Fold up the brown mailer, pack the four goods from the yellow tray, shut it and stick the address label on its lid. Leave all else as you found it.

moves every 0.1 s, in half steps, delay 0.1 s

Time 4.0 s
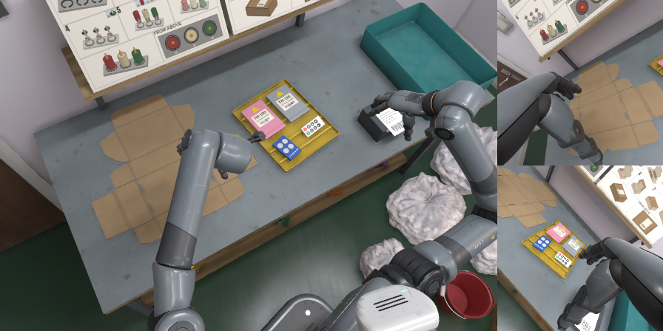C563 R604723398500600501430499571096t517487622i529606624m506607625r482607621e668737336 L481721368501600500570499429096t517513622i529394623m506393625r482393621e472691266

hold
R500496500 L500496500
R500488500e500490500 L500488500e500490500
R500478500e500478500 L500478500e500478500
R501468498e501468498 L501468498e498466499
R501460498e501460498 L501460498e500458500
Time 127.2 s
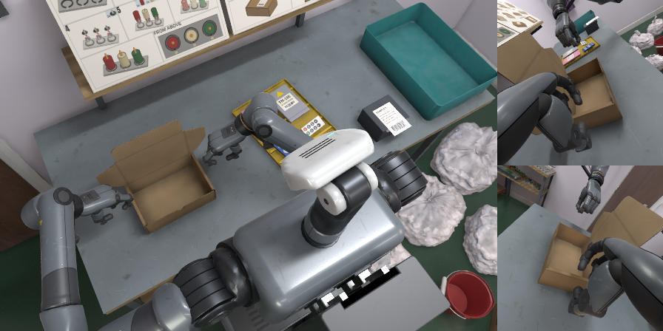C563 R492758389494598483402491484016t518524608i526569609m506544575r487540566e590748366 L414760343518598494434508426016t517477607i526431609m506456574r487460567e424706251

R548484508481522478500 L469484467474480495500
hold
hold
L500502500
hold
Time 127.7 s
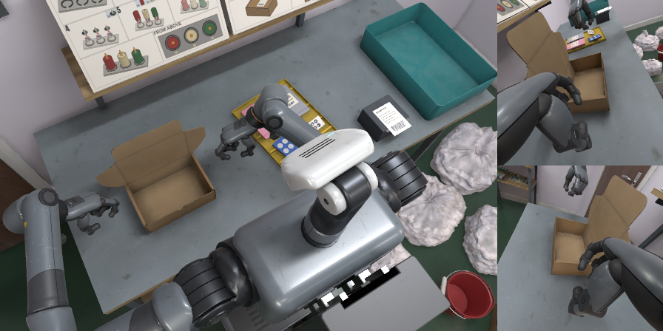C563 R499756390501597475400500494016t518524608i526569609m506544575r487540566e592748366 L410757339521596485441501420016t517477607i526431609m506456574r487460567e423703251

R500500500t500497503i500504505m500500504
Rt499488512i501515514m500505522
Rt499475515i502529515m500527542
Rt500471511i503531508m500552544
Rt501475503m500553528
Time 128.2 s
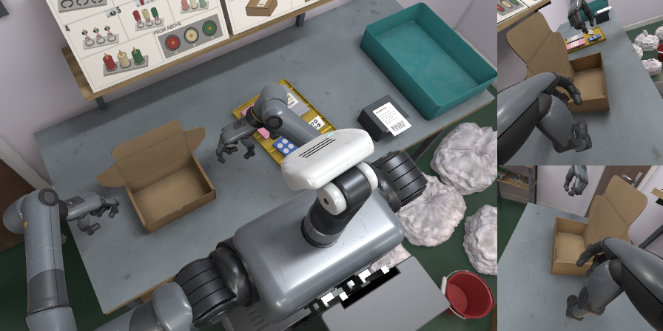C563 R499756390501597475400500494063t516502623i528597625m506566616r487540566e592748366 L410757338521596485441501420016t517477607i526431609m506456574r487460567e423703251

hold
Rt500494499i500503499m500520500
Rt500497500
R502502504t499503501i500497501m500501499
R517512540505488503500t500502501i500497501m500498500
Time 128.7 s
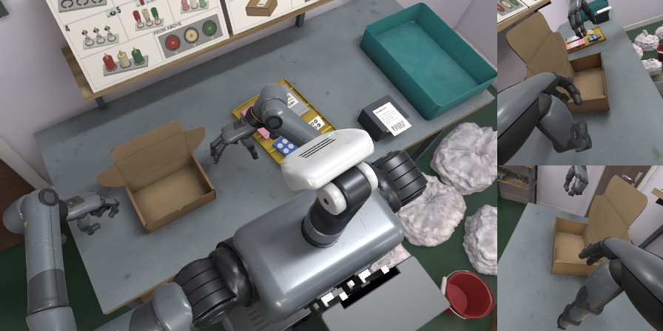C563 R499756390501597475400500494096t517488622i529605623m506606624r487540566e592748366 L410757338521597485441501420016t517477607i526431609m506456574r487460567e423703251

R535526588513474506500
R547536618516468506500e511474545
R550536620516468506500e505472547
R548536619517468507500e503468550
R547536618519466508500e498464554
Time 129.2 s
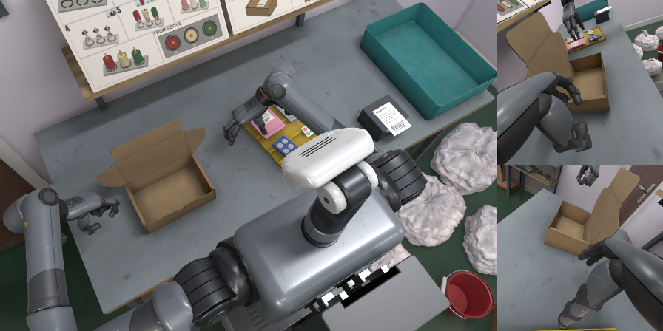C563 R510765419501599488406497467096t517490623i529603624m506603625r487540566e594741378 L410757339521597485441501420016t517477607i526431609m506456574r487460567e423703251

R547538613517466507500e492464552
R546540608516468506500
R537552582512472503500
R523560552506478502500
R512546525503486499500
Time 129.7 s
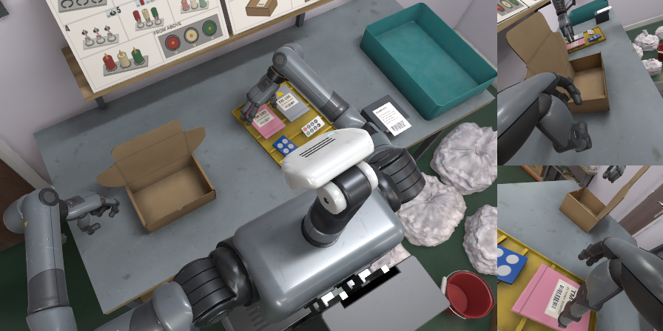C563 R521777444498600498419498442096t517490623i529603624m506603625r487540566e590732390 L410757339521597485441500420016t517477607i526431609m506456574r487460567e423703251

R504518508503494499500
hold
hold
hold
R504520498t500501500
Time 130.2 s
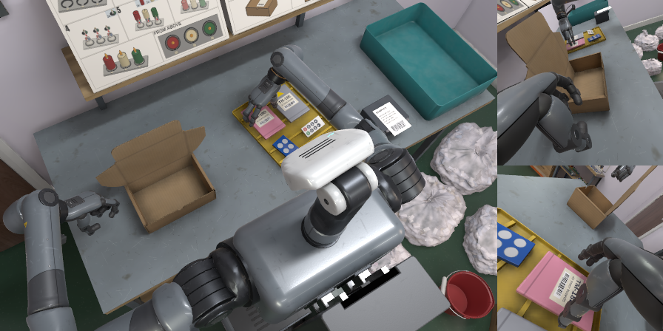C563 R522780445498600500420499440096t517490623i529603624m506603625r487540566e589732390 L410757338521597485441501420016t517477607i526431609m506456574r487460567e423703251

R509540497500502500500
R509544497
R503536499t500503501i500495501m500497500
R500520500t500505501i499494501m500495500
R502508501t500502501i500497501m500495500
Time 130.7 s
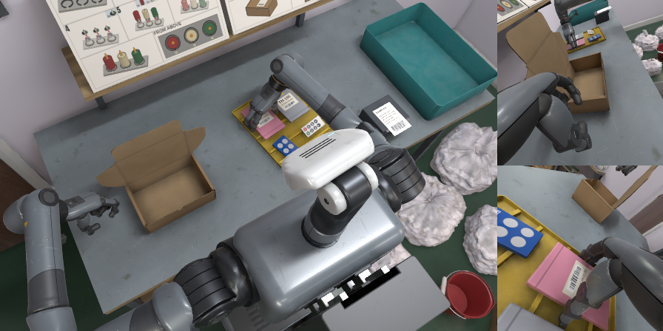C563 R523789445498600499420498440093t517492623i529601624m506601625r487540566e588733389 L410757338521597485441501420016t517477607i526431609m506456574r487460567e423703251

Rt499500500m500499500
R503504502t500506501i500496501m500498500r500500499
Rt500513503i499492502m500495501r500500497
Rt501518504i499491502m500493501
Rt501516503i499491502m500493501r500500497
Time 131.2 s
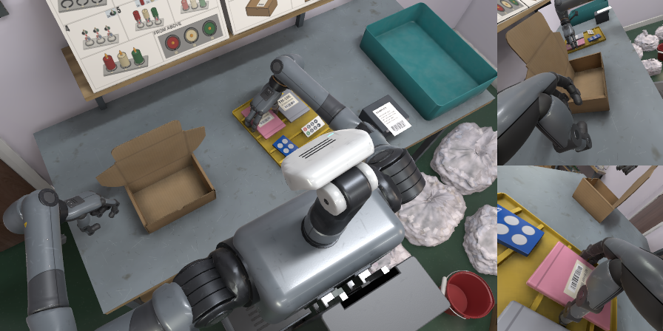C563 R523789445498600500420498440091t517493624i528600625m506600625r487540564e588733389 L410757338521597485441501420016t517477607i526431609m506456574r487460567e423703251

Rt501517503i499489501m500491500r500500497
hold
Rr500500497
R500498500
R501472498r500500497
R497442493500504500500
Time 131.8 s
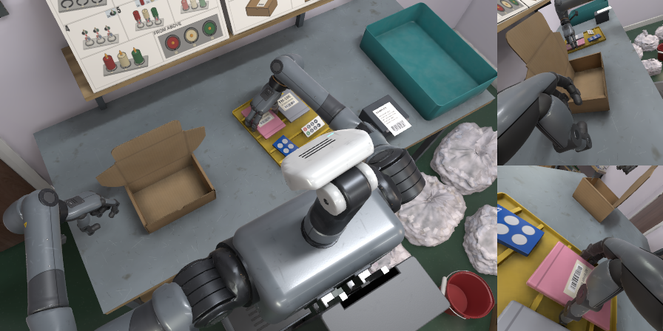C563 R523788445499600500420499440090t517493624i528599624m506599625r487540560e589733389 L410758338521596485441501420016t517477607i526431609m506456574r487460567e423703251

R487418477499514497500
R475410455499526494500r500501499
R468432426501540488500
R463460404501552481500
R460474397500556478500r500501499
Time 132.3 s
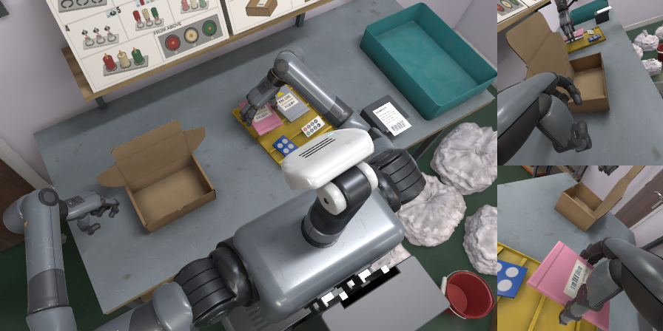C563 R518769432506600500408505461090t517493624i528599624m506599625r487541558e597738381 L410758338521596485441501420016t517477607i526431609m506456574r487460567e423703251

R460476394498558477500e496534452
R460478394498558477500e483530457
R459478396500558478500e470526466
R459478399500556478500
R455478401501556481500
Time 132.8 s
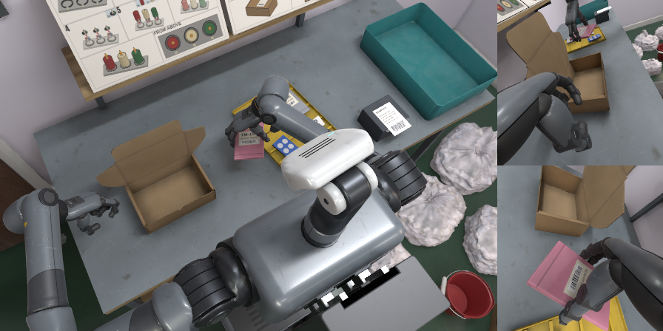C563 R507763403524597492404525515090t517493624i528599624m506599625r487542557e591746370 L410758338521596485441501420016t517477607i526431609m506456574r487460567e423703251

R444482415503554488500
R430488425508554496500
R411492439513550506500e432504486
R397498453518546517500e441486521
R383502466522546524500e440474540
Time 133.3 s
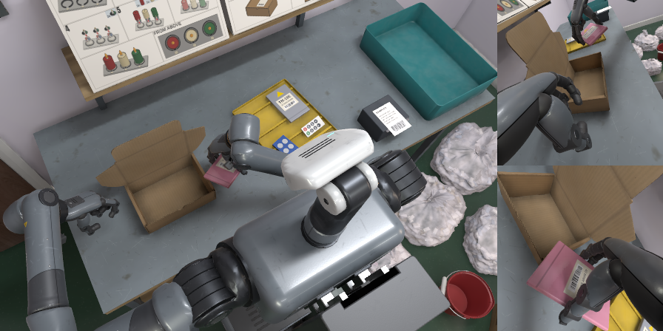C563 R488760382522597487424525560090t517493624i528599624m506599625r487542557e574747368 L410757338521597485440500420016t517477607i526431609m506456574r487460567e423703251

R378510474523542527500e431464546
R385518474519534525500e425466530
R398526476514528519500e425478498
R412534473508520510500e429486477
R428538474504512505500
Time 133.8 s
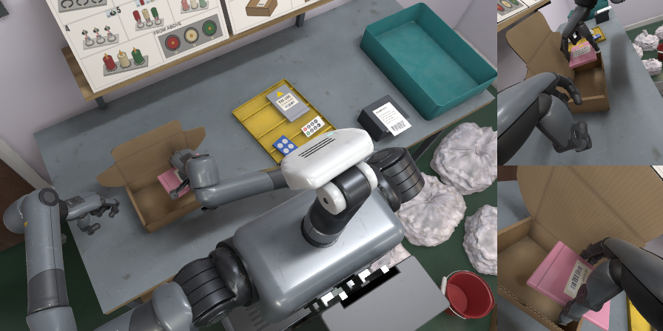C563 R457764375500600501447499585090t517493624i528599624m506599625r487542557e554740372 L410758339521597485441500420016t517477607i526431609m506456574r487460567e423703251

R459526485
hold
R502502504
R502502504
R501508503t502516503r500501500
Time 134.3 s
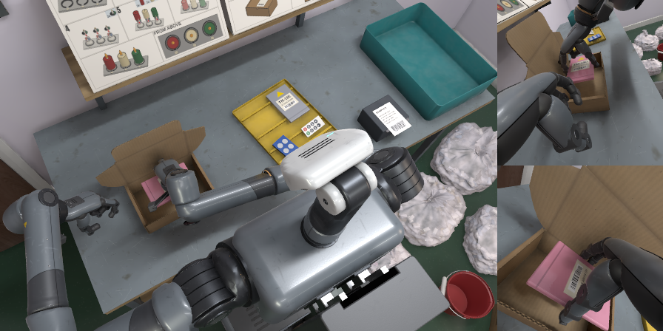C563 R450769373499600502450498586090t517493624i528599624m506599625r487542557e549739369 L410757338521597485441500420016t517477607i526431609m506456574r487460567e423703251

R499536502
R497566501
R497576501
R498572499
R500556500499502502500
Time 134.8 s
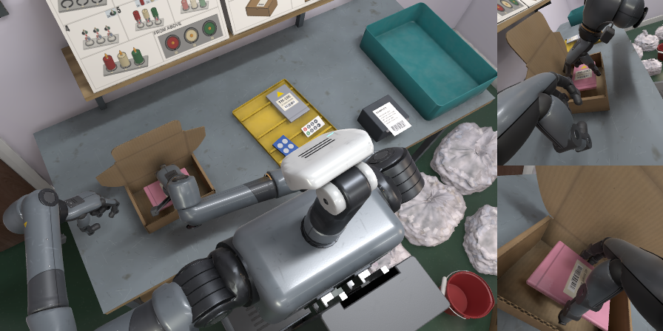C563 R449782373499600502450498586090t518493624i528599624m506599625r486543557e551741367 L410758338521597485441501420016t517477607i526431609m506456574r487460567e423703251

R500538500t500512502i499493501m500494500
R500518500500500500500t500504501i500498501m500498500
R500506500t500499500i500501500m500501500
Rt500499500i500501500
Rt500499500i500502500m500502500
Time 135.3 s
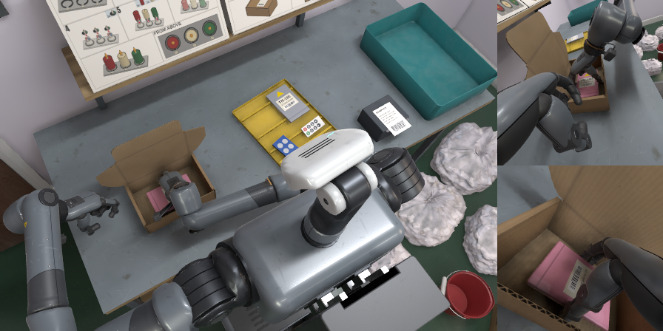C563 R449790373499600502450498587093t518491623i529600624m506600624r486543557e551742366 L410758338521597485441501420016t517477607i526431609m506456574r487460567e423703251

Rt500499500i500502500m500503500
Rt500497499i500502500m500506500r500499501
Ri500504499m500505500r500499505
Rt500498499m500503500r500497507
Ri500502500r500498507
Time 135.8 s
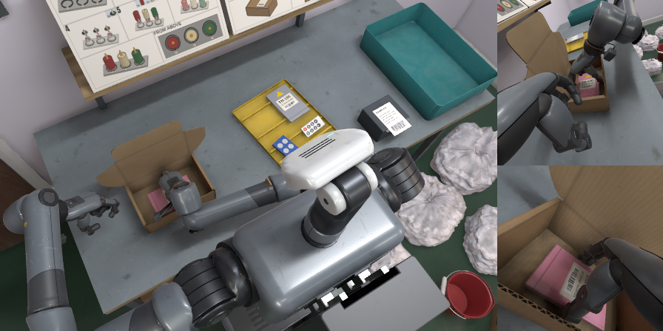C563 R449790373499600502450498587096t517488622i529605624m506606625r487542559e551742366 L410758338521597485441501420016t517477607i526431609m506456574r487460567e423703251

Rr500499505
Rr500500503
hold
Rr500500501
hold
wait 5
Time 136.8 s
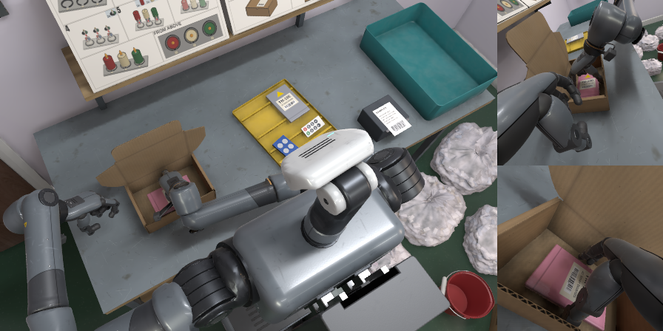C563 R449790373499600502450498587096t517488622i529604624m506606625r487540566e551742366 L410758338521597485441501420016t517477607i526431609m506456574r487460567e423703251

hold
hold
R501502498
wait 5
R502498501e500496507
hold
hold
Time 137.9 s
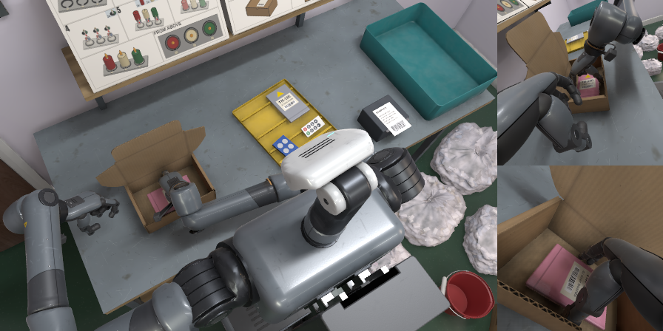C563 R449790373499600502450498587096t517488622i529604624m506606625r487540566e551742366 L410757338521597485441501420016t517477607i526431609m506456574r487460567e423703251

hold
hold
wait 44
R501458498
R503418499t499501501i500501500m500498500
R511404505500498500500
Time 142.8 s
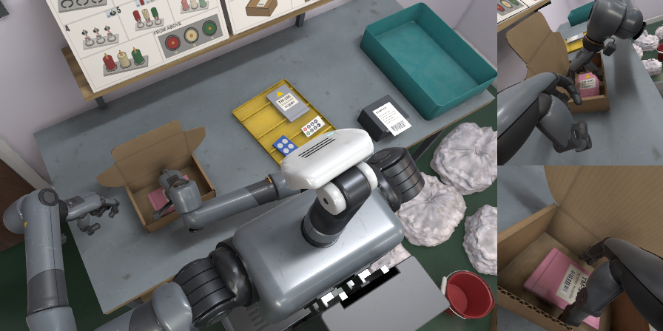C563 R449781373499600502450498587096t517488622i529604624m506606625r487540566e551741367 L410758338521596485441501420016t517477607i526431609m506456574r487460567e423703251

R527408510500496500500e512494525
R562418522498490496500e542500538
R596430533494482491500e574502547
R619456531485470483500i500499500e595490563
R630478529476460475500e603484559
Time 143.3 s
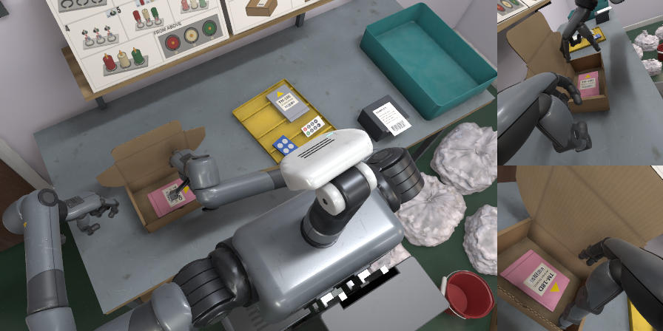C563 R469761378505600497438506579096t517489622i529604624m506604625r487540566e566740379 L410757338522596485441501420016t517477607i526431609m506456574r487460567e423703251

R628492532474456471500e603486540
R623496539474454473500e602484527
R613496554478452483500
R601498572480452494500
R587500596484454506500
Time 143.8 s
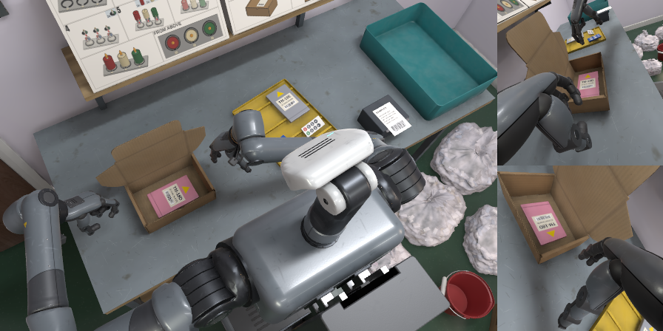C563 R501759391527595483415531542096t517489622i529604624m506604625r487540566e595735386 L410758338522596485441501420016t517477607i526431609m506456574r487460567e423703251

R577502616486454517500
R568506625487452523500
R565508627491452525500e542472506
R566514628495452526500
R568520622501452524500
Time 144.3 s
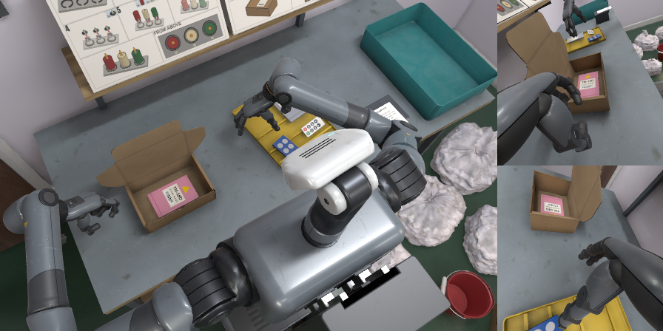C563 R520761424515598484401515497096t517489622i529604624m506604625r487540566e611726388 L410758338521597485441501420016t517477607i526431609m506456574r487460567e423703251

R573526621507450522500
R575534615511448519500
R577540609514448519500
R571546600515450517500
R554560574512458511500
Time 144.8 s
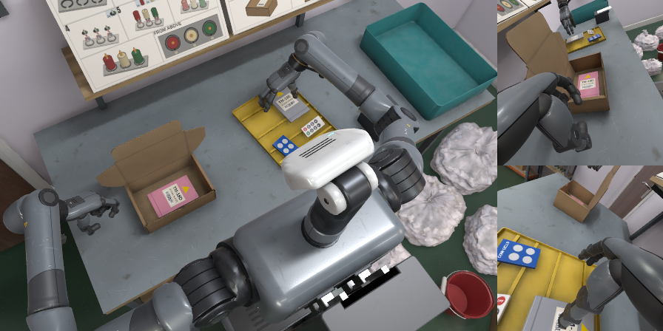C563 R540770455500600496412498452096t517489622i529604624m506604625r487540566e604720396 L410757338521597485441501420016t517477607i526431609m506456574r487460567e423703251

R535566545507470504500
R518544519504484501500
R507516504
hold
hold
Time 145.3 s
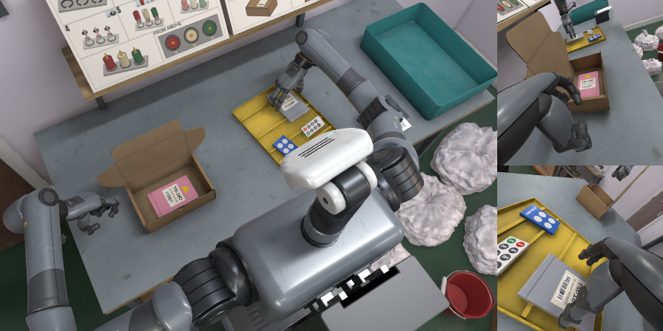C563 R544779461498600499420498440096t517489622i529604624m506604625r487540566e596718399 L410758338521597485441501420016t517477607i526431609m506456574r487460567e423703251

R503520502t500502501i500499501m500498500
R505540503t501500500i500501500m500501500
R503542502m500501500
R500534500t500502501i500495501m500497500
R500522500t500506501i499493501m500495500
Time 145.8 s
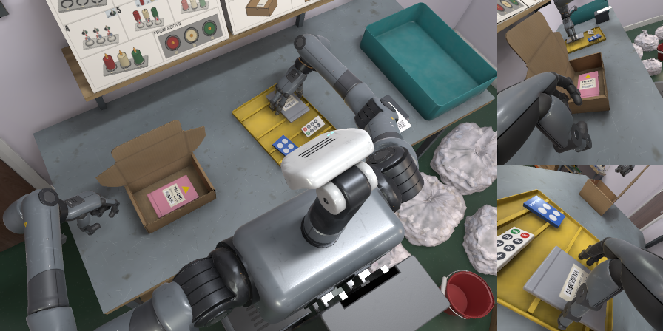C563 R545788461498600499420498440096t517489623i529603624m506604625r487540566e593720399 L410758339521597485441501420016t517477607i526431609m506456574r487460567e423703251

hold
R502504501t499500500i500501500m500495500
Rt500506502i500498501m500498500
Rt500513503i500494502m500496501r500500497
Rt501520504i499490502m500494501
